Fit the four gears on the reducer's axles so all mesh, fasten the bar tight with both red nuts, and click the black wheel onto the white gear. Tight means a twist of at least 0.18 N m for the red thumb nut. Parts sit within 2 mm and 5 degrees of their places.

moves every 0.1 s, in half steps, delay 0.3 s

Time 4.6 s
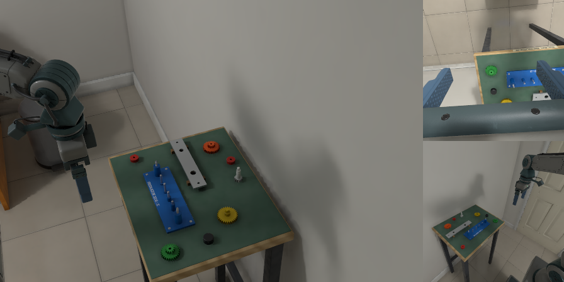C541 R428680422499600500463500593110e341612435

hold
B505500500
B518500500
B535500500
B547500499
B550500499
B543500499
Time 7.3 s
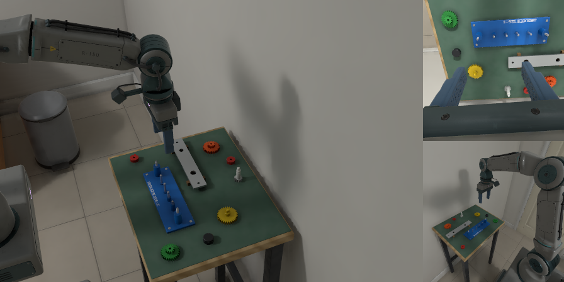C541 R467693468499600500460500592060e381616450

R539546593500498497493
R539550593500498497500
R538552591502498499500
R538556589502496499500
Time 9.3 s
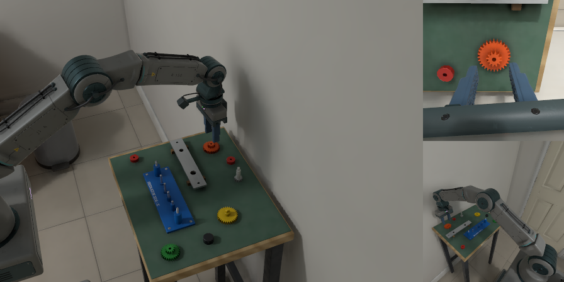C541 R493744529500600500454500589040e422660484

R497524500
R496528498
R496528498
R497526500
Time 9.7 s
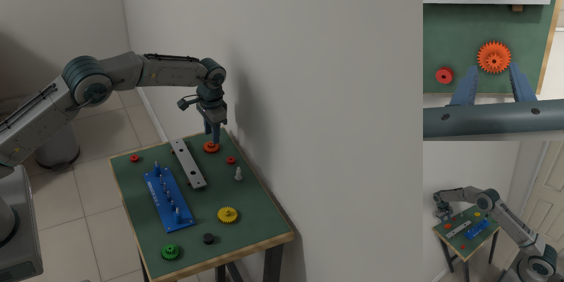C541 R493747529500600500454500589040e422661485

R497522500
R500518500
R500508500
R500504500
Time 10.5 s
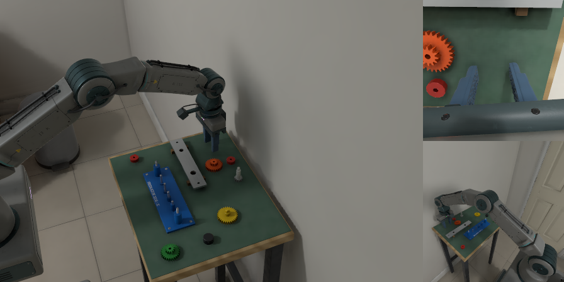C541 R492754529500600500453500588031e423663485

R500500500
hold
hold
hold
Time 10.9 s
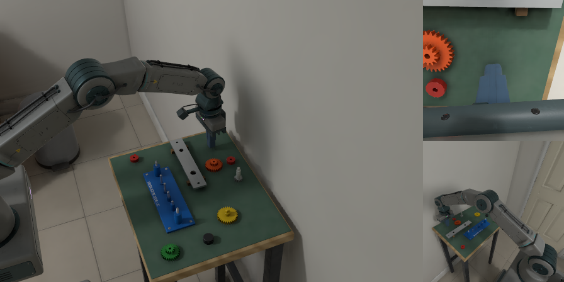C541 R492754529500600500453500588000e423663485

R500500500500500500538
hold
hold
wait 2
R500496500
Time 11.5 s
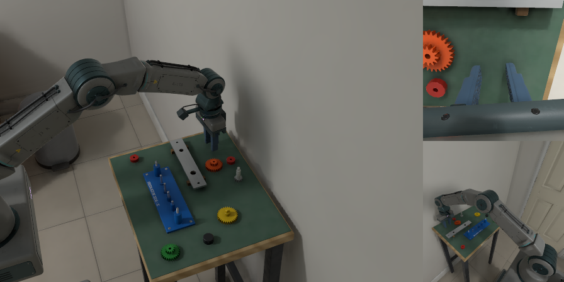C541 R492754529500600500453500588038e423663485

R500490500
R500484500
R499482498
R499482498
R500484500
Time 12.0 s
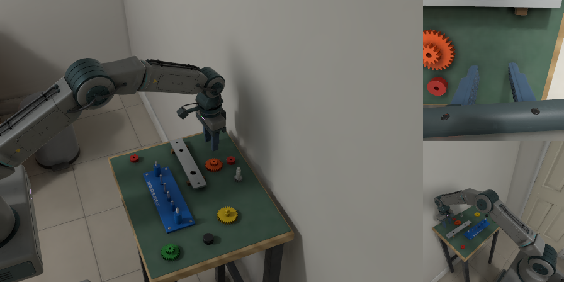C541 R492752529500600500453500588038e423662485

R500488500
R500492500
hold
hold
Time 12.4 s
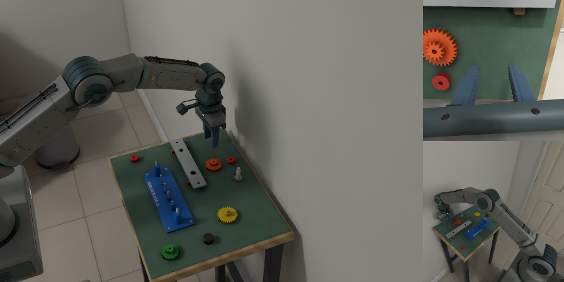C541 R492749529500600500453500588038e422661485

hold
R500494493
R501488484
R504486462
R506490441
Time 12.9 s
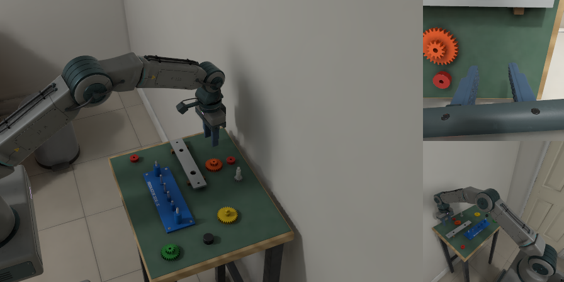C541 R492748529500600500453500588038e422660484

R508500424
R508510424
R506524441
R505532464
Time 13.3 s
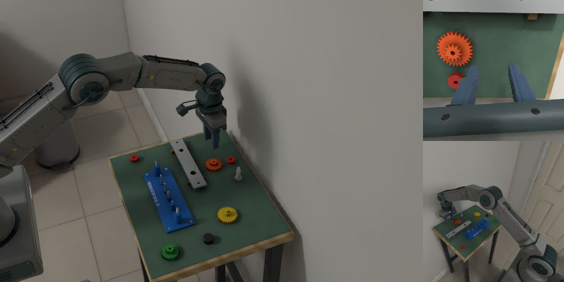C541 R493746520500600500453500588038e422655478

R504532485
R501526494499500498500
R500514500
R498504501
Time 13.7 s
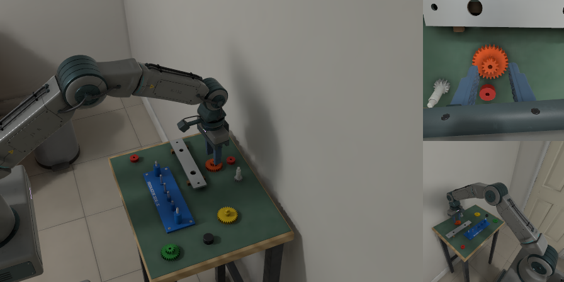C541 R494751510500600500453500588038e423655474

hold
R500500500500500500462
hold
R500500500
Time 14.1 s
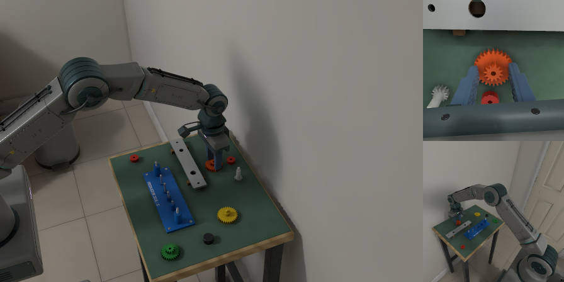C541 R494754509501600500453500588038e423655474

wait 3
R500488500
R498476497
R487456490500502500500
R473446477500504500500
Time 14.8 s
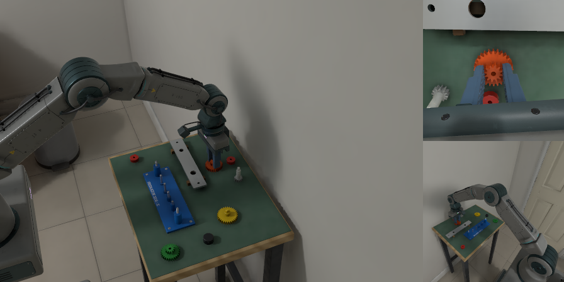C541 R494754509501600500453500588023e423655474

R454444462500504500500
R437454449501506502500
R426468440500506503500
R424480437498506501500
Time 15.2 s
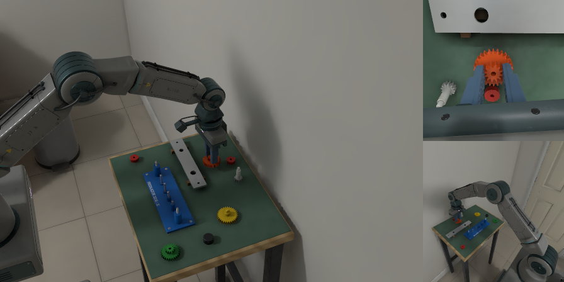C541 R491745506501600500455501589023e417645471

R422490436498506501500
R424496437500506500500
R432502441501504502500
R441506451501504502500
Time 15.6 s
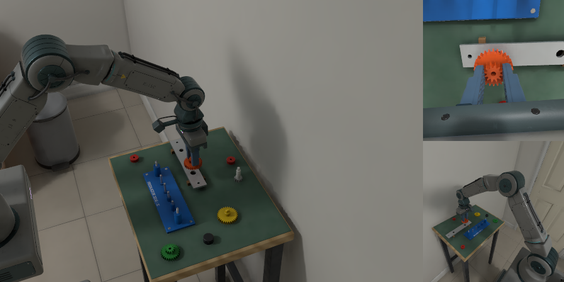C541 R476739494501600500459500591023e405632463

R461512467
R478514484498502501500
R492510493
hold
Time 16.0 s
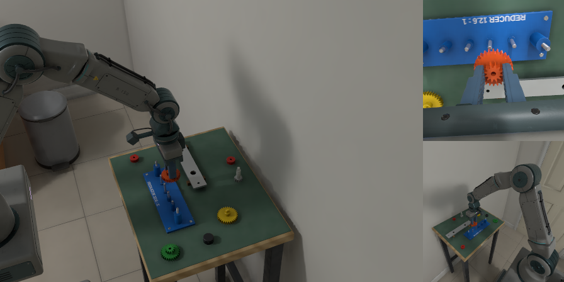C541 R462739483500600501462500592023e397625458

hold
R500498500
R498500501
R498504501
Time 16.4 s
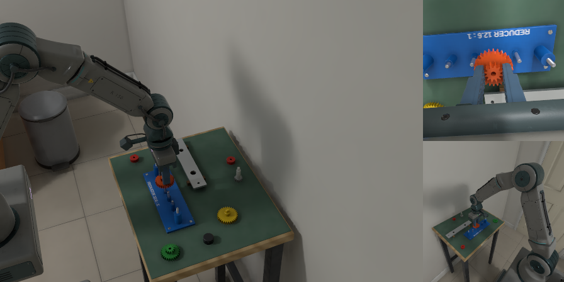C541 R460741482500600500462500593023e397625458

R497508502
R497510502
R498510501
R500510500
R500512500
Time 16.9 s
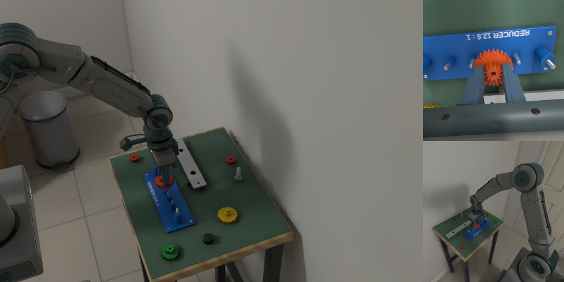C541 R460742482500600500462500593023e397625459

R500512500
R500510500
R500510500
R500510500
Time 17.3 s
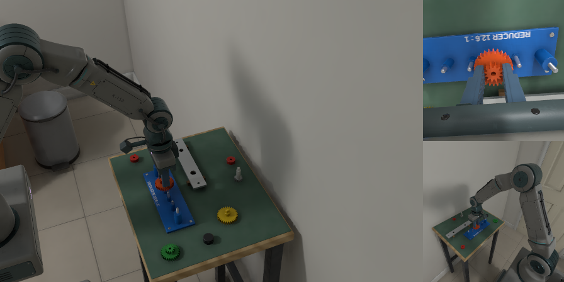C541 R460745482500600500462500593023e399626459

R500510500
R500510500
R500510500
R500510500
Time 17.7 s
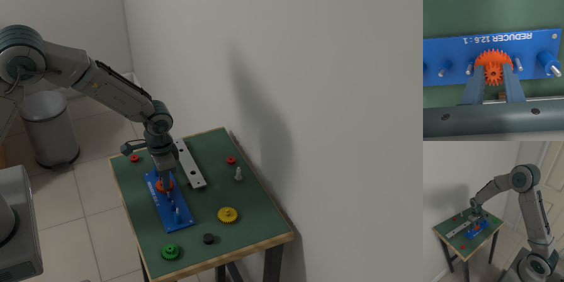C541 R460746482500600500462500593023e400627459

R500512500
R500512500
R500510500
R500508500
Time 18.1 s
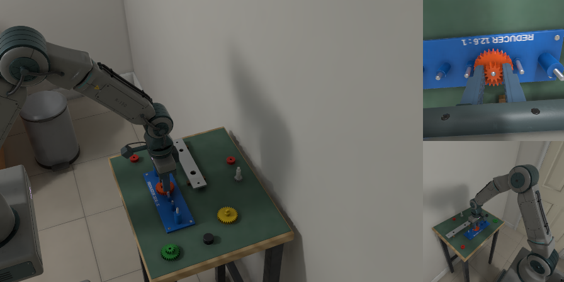C541 R460749482500600500462500593023e401628460

R500506500
hold
hold
R500502500500500500510
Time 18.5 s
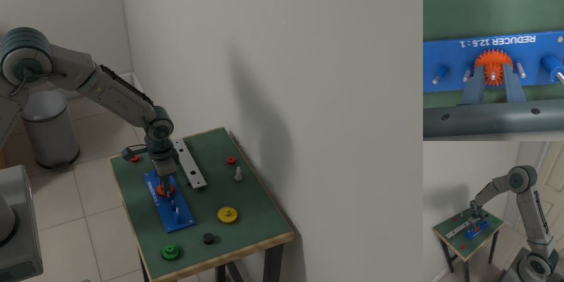C541 R460751482500600500462500593023e402629460

R500502500500500500508
hold
hold
R500494500
R500484500
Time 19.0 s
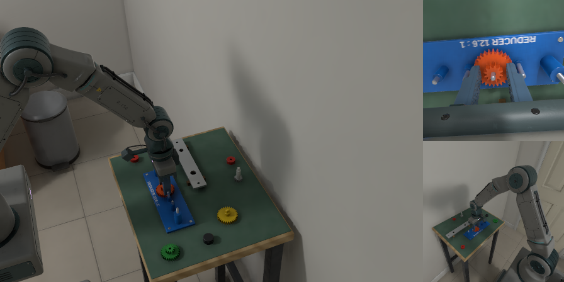C541 R460751482500600500462500593031e402629460

R506466501
R514446502
R536440508
R562444516
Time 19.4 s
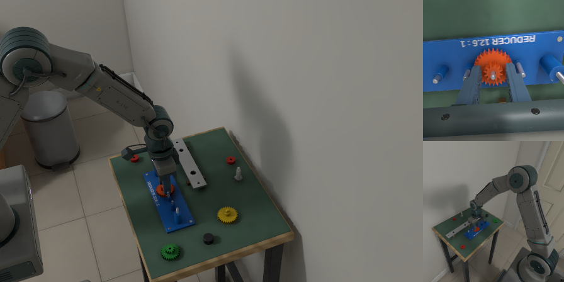C541 R460749482500600500462500593031e401628460

R585460521
R596474526
R599486526
R602494527
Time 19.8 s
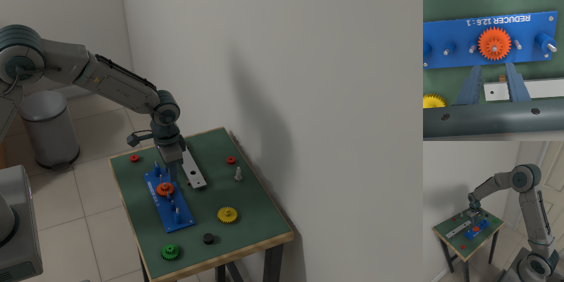C541 R469737484500600500462500593031e403629460

R601500525
R601508525
R595514524500502497500
R587522523
